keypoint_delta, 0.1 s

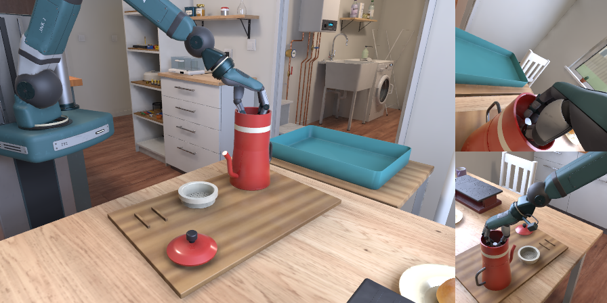R 68 208 827, 12 99 -1, 99 -12 -12, 13, tips 15 33 124, 21 62 125, 4 61 125. Camera 1162, 1 35 94, 100 -2 0

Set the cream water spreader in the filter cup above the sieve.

R499471499495501500504500499t500499500i500499500m500499500
